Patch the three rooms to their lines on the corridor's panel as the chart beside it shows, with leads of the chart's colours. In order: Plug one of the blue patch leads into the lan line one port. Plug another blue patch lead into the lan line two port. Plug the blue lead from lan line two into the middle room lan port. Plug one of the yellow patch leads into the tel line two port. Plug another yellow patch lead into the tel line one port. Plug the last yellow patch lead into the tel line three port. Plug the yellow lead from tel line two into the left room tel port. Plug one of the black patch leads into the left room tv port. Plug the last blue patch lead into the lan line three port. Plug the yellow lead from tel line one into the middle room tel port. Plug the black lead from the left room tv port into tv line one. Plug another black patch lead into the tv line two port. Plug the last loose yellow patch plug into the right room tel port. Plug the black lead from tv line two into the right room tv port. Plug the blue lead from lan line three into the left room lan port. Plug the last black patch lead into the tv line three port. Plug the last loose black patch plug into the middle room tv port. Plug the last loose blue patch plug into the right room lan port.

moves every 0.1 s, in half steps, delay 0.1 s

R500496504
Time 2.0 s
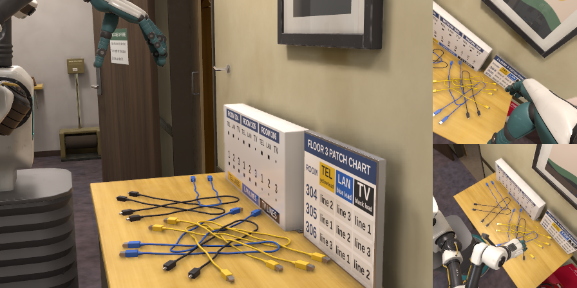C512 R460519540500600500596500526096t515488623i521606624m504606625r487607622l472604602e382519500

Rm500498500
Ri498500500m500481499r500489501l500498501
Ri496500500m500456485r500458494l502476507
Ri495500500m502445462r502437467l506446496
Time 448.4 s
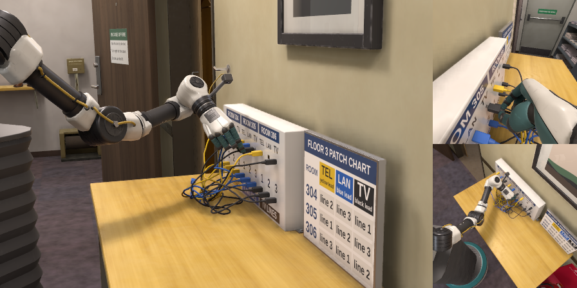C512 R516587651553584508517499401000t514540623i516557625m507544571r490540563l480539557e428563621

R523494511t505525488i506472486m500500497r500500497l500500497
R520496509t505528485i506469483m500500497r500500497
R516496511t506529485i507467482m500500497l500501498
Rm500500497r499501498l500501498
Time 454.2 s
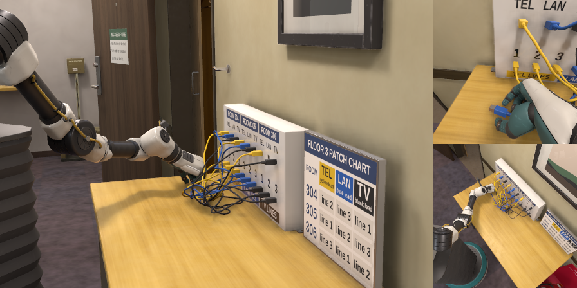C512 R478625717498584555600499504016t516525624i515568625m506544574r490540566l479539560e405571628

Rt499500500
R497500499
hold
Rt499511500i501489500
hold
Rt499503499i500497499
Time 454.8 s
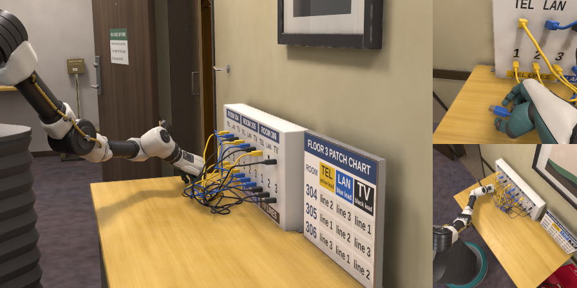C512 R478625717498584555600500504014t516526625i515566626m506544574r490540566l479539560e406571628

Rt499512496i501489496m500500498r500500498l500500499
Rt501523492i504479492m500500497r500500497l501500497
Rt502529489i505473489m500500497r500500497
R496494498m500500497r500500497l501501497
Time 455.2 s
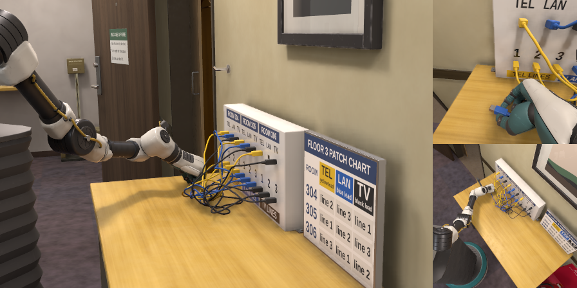C512 R478626718498584555600500504003t517533624i517558625m506544572r490540564l479539558e406571628

R496486498i502475488m500500497r500500497
R497474499t502524490i504477489m500500497r500500497l500500498
R498460497t501517494i503485494m500500497r500500497l500500498
R500454493t501513496i502488496m500500497l500500498
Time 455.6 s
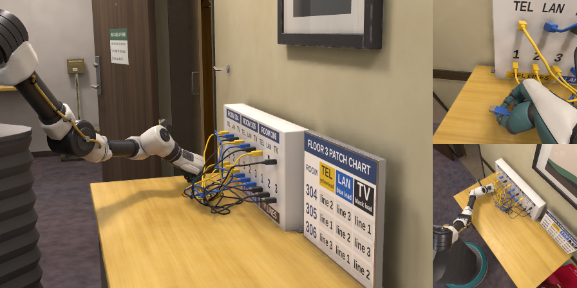C512 R478624717498584555600500504002t515534624i516558625m506544569r490540561l479540555e405572627

R503458489m500500497r500501497l500501498
R503470489m500500497l500501498
Rm500500497l500501498
R499492498m500501498r499501499
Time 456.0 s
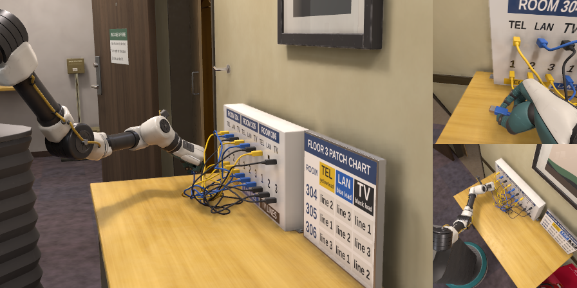C512 R479616716498584555600500504003t515534624i516559625m507544565r490541557l479541552e404573625

hold
hold
R497496499r500502499l500501499
R496496498t501516495i502486495
R492496484t502517494i503484494
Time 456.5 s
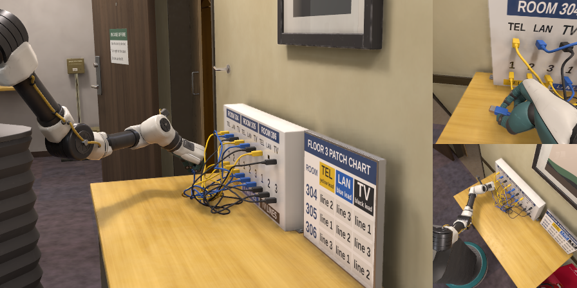C512 R479616715498584555600500504003t515534624i516559625m507545563r490542556l478542551e404573625

R487496463
R483494442
R480492423
R478490408500502500500
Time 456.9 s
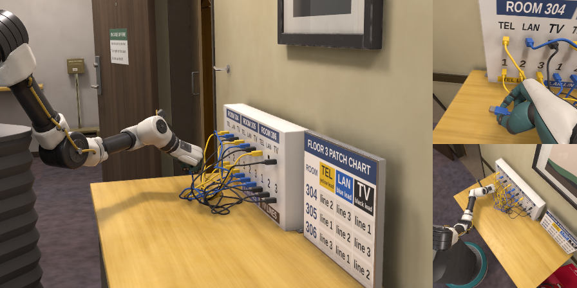C512 R477615707498584555600499504003t515534624i517559625m507545563r490543556l478542550e402578619

R477488399500506500500t502519494i502482493
R481486394499512498500t502523492i503478491
R484482390499516498500t503526490i504475489
R488480392499520498500t504529488i505473487
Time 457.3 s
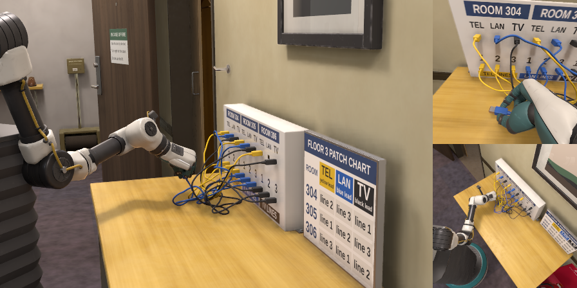C512 R473613686502584555600499498002t514535624i519558626m507545563r490543556l478542550e397586601

R491478390499524498500t507529487i502472486
R495476393499526498500t509529487
R498474393499530498500t509528488i505474487
R502472397499532498500t509526489i505476489
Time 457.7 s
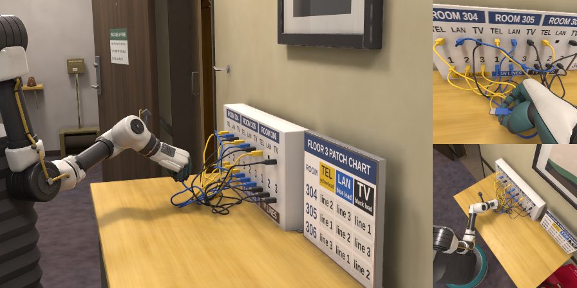C512 R473609664512584553598498481001t511535624i516558625m507545563r490543556l478542550e393589584

R507470397499534498500t508524490i504478490
R512468401499534498500t507523491i504479491
R514468404499536498500t505522491i504480491
R518468411499538498500i504480492
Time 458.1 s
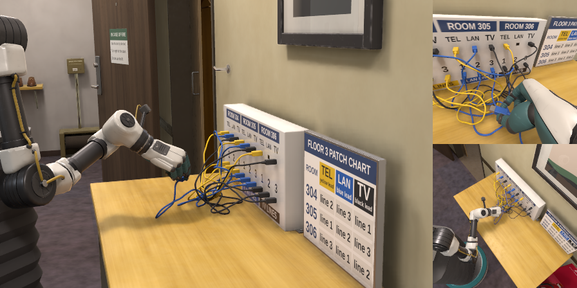C512 R475603642525584549591497459002t516534624i516558625m507545563r490543556l478542550e395588568

R521468416496538498500
R525468423496538498500t503524490i499477489
R530468430496538498500t505524490i498475488
R532470438497538499500t507524491
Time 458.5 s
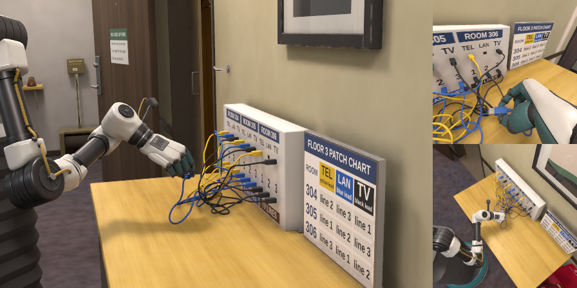C512 R480597625538584539577495436001t513536624i520558626m507545563r490543556l478542550e403584556

R536470445497536499500t508524490i502476489
R541470451497536499500
R546470457496538498500t503522492i503480492m500500499
R551470468496538498500t501514495i500487495
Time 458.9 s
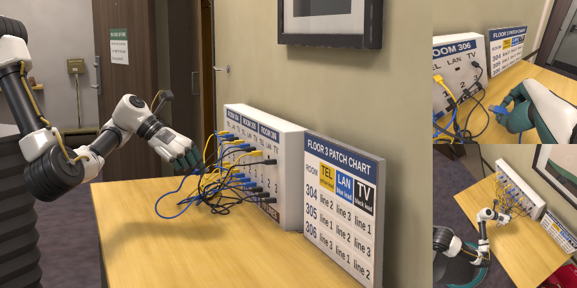C512 R488592612547584527558493419002t517534624i518558626m507545563r490543556l478542550e415577552

R558472480497538499500t501512496i500489496
R571474496497536499500t501511497i502490497
R580478512497536499500t501512496i502488496
R583484536497528499500t501516495i503485495
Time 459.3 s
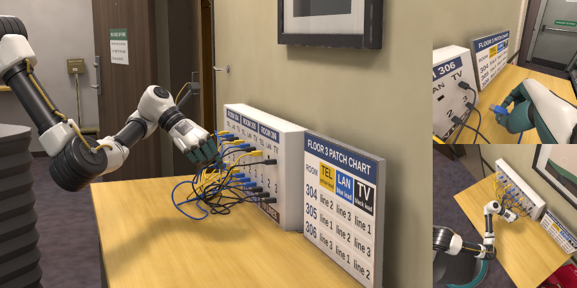C512 R502587608553584512535492407003t517534624i516559626m507545562r490543556l478542550e426574560

R580490554497518499500t501518494i503482493
R569494558499508498500t501522492i504479491
R554498553t501524490i504476489
R536500543t501526489i502474487
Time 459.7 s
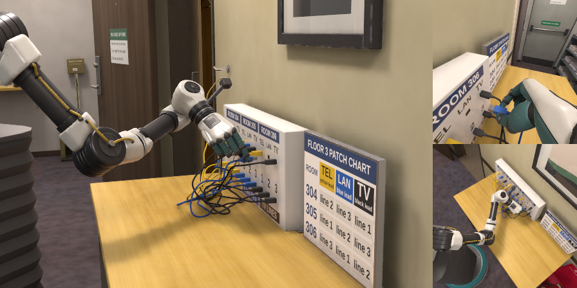C512 R518586618554584505524491403002t516535624i522558626m507545562r490543556l478542550e432573584

R525500534t505529487i500471485
R512498519t507526489i503474488
Rt506519493i502482493
Rt505513496i502488496
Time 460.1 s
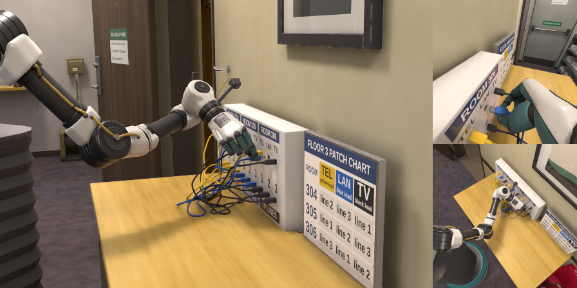C512 R523586624554584505524491403002t515535624i516558625m507545562r490543556l478542550e433571595

R497496499t503512496i502489496
hold
Rt501511496
R498498501498498501500t501512496i502487496
R503498505498496504500t500513496
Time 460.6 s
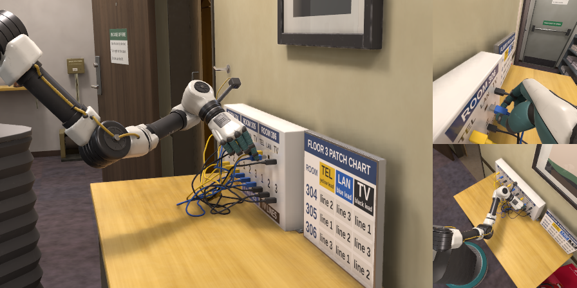C512 R523586624554584505524491403003t517534624i516559625m507545562r490543556l478542550e433571595

R506498506498494504500
R507498503
R506498501
R506496501500500500500
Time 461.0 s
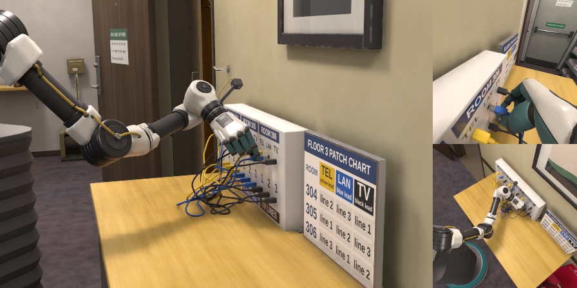C512 R524587625552585506527490404003t516534624i516559626m507545562r490543556l478542550e434570595

R504494502
R505494504500502500500
R508496505500504500500
R510496508500506500500t502515495i503484494
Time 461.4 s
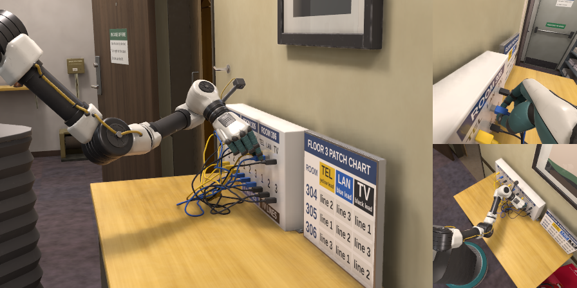C512 R526586625552585505527490404003t516534624i516559626m507545562r490543556l478542550e434569597

R510496508500506500500t502518493i503481492
R509496506500504500500t503521493i504478491
Rt503523491i504476489
Rt504525490i505473488
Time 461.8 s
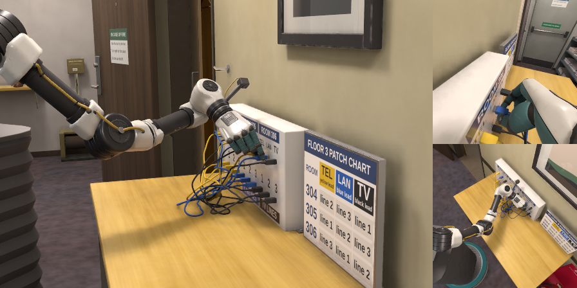C512 R527586626552586503523489403002t514535624i516559626m507545562r490543556l478542550e435567601

R503498505502500499500t504525489i503471486
Rt505525489
hold
Rt504519493i503478491
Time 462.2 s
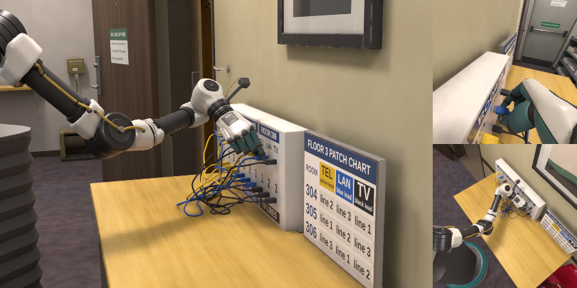C512 R527586626552586503522490403001t513536624i516559626m507545562r490543556l478542550e436567601

R501496502t501507498i501492498
R500496500500500500500t500499500i501501500
R499498498503502501500t500497500i500503500
R496500498506504499500t500496500i500503500
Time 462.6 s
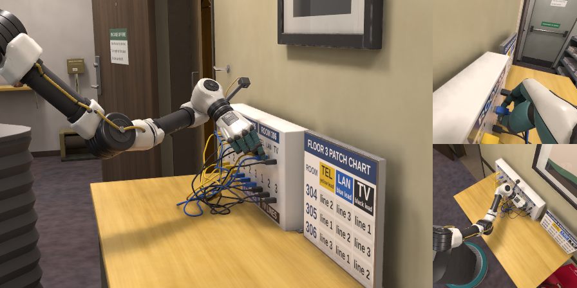C512 R527586626552586503522490403003t513535624i515561626m507545562r490543556l478542550e436567601

R486502492512506497500
R475502490514506496500t501498500m500500502r500499501l500499501
R469498488512504497500m500497504r500499502l501497503
R470496490508502497500t502499500i500500499m500500505r500498506l500499504
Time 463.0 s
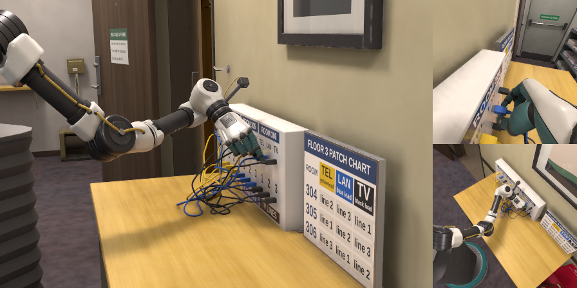C512 R526587625553585507519497402008t513531624i516564626m507545562r490543556l478542551e435568597

R481496495504502500500m500498505r500499504l501499506
Rm500500507l501499505
R498498501r500498503l500500503
Rr500498503l500500502
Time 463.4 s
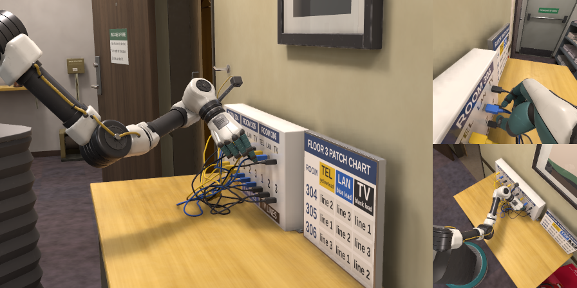C512 R522587624554584510517500402008t515530624i516564625m507543569r490541561l479540557e434570594

Rm500500502r500499503l500500502
R497494499t500504500i500497500m499501502r500501503
R499492498
R500490500499498498500i500496500
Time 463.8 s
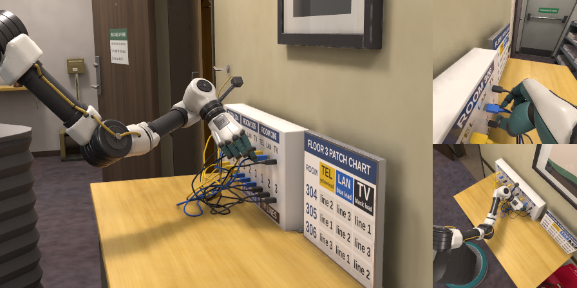C512 R522587624553584510517500402007t515531624i516563625m506543573r490539565l478539559e434570594

Rt500503500i500496500
R498496501t500503500i500496500
Ri500496500
R501498502t500498500i500496500
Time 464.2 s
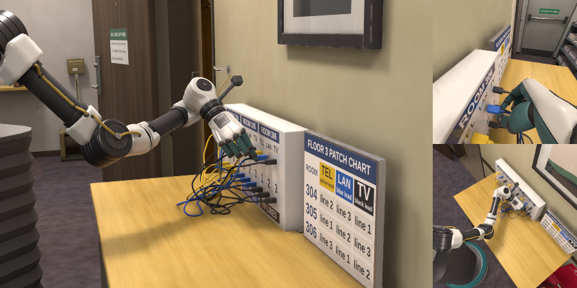C512 R523586624554584510518500402001t515535624i516558625m506544574r490540566l478539560e434570594

R502498503t501505498i501495498
R504498507t502514495i502487494m501500497r500500497l501500498
R509496511t503522492i504480491
R515494512t504524490i505476488m500500497r500500497l501500497
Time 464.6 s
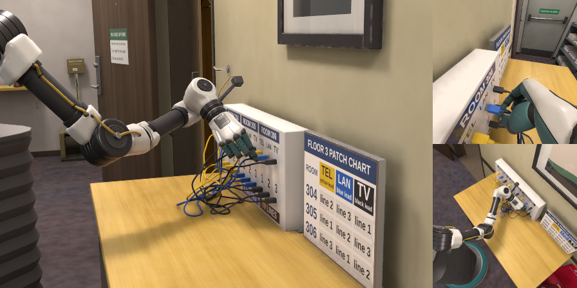C512 R523587624554584509518500402000t514537623i516556625m506544574r490540565l479539559e434570595

R520494513t505526488i506473486m500500497r500500497
R523496514t505528486i506469483m500500497r500500497l501500498
R523498514t506529485i507468482m500500497r500500497l500500498
R516498511i507467482m500500497r500500497l500500498
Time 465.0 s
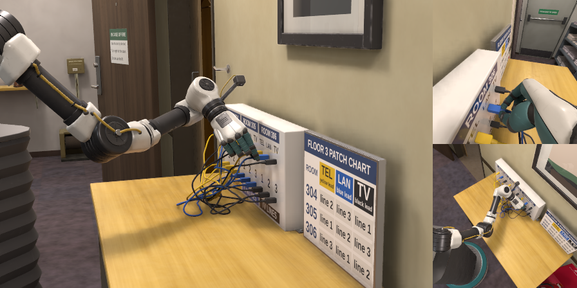C512 R524586625553584509517499401000t513541622i516556625m506544570r490540561l479539556e435568598

R516496511t506529485m500500497l500500498
Rm500500497r500501498l500501498
hold
Rt506529485i507466481m500500497r500501498l500501498
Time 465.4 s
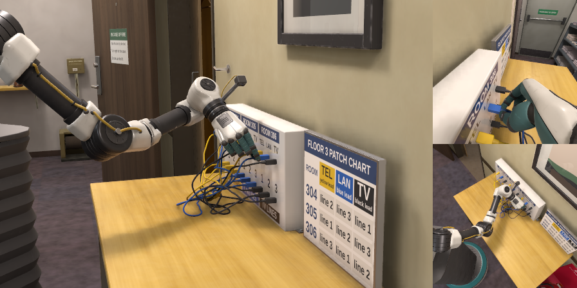C512 R524587625553584508517499401000t513541622i516557625m507544566r490540558l479540553e435568598

hold
R509498506502498499500t505517492i505477489m500500501r500500501l500500501
R503498501500500500500t503494500i501501498r499501505l501499504
R500498500t502477502i499518500m500499506r500499505l501498507
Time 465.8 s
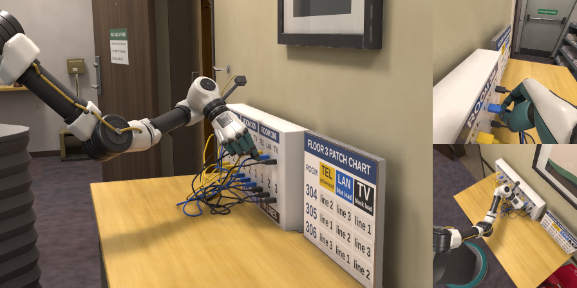C512 R524587625553584508516499401000t513541622i516557625m507544564r491541558l478541553e435568598

R498494504t502475502i499521501l500499505
R489480509499498498500t501477501i499521501r500500502l500500504
R476468515499496498500t500492500i500507500m500500506r500500502l500500502
R456470516500488500500t500499500i500501500
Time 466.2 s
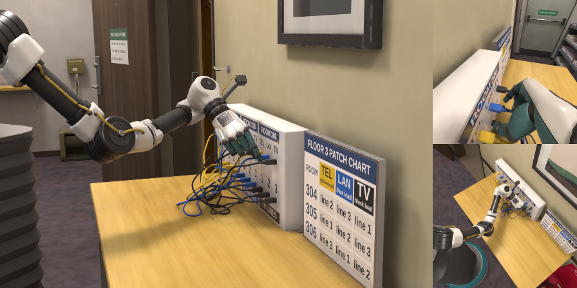C512 R524585626553584508517499401031t515515624i515579625m507543570r490540563l479539559e435568598

R439484512500478500500i500497500r500500502
R425510500500470500500t500501500r500500502
R420530488502466499500
R419546475503466501500
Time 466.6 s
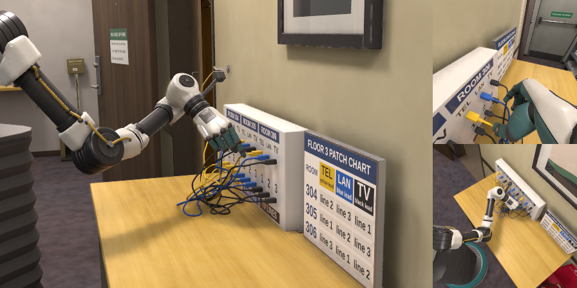C512 R511585628551584517533499406029t515516624i515577625m507543575r490540565l479539560e429574592

R422548466501468502500
R430542459501474502500
R443532460500480500500
R459520464500488500500
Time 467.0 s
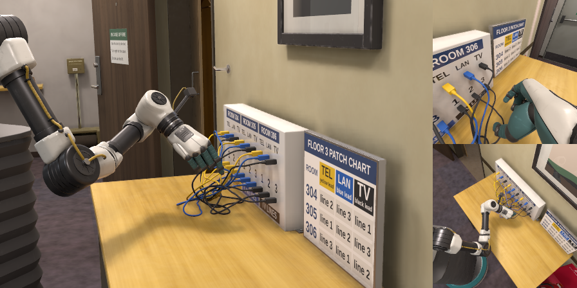C512 R496594621546584528552500414029t515516624i515577625m507543575r490540566l479539560e419580569

R470510471
R485502483
hold
R499498503
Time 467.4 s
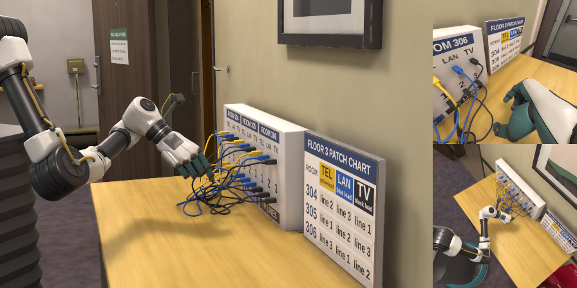C512 R491596616545584530555500416029t515516624i515577625m507543575r490540566l479539560e417578557

hold
hold
hold
hold
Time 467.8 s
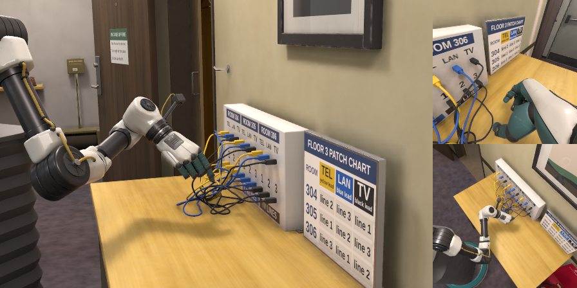C512 R491596616545584529555500416029t515516624i515577625m507543575r490540566l479539560e417578557

R499498503
hold
hold
hold
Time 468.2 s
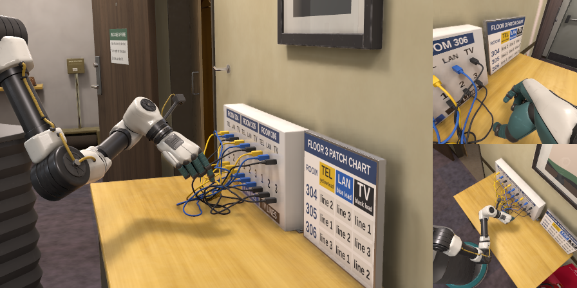C512 R491597616545584529555500416029t515516624i515577625m507543575r490540566l479539560e417578557

hold
hold
hold
hold
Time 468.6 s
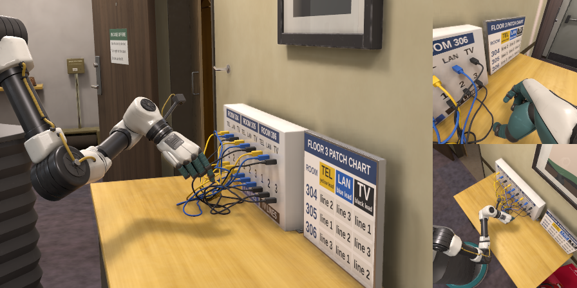C512 R491597616545584529555500416029t515516624i515577625m507543575r490540566l479539560e417578557

done
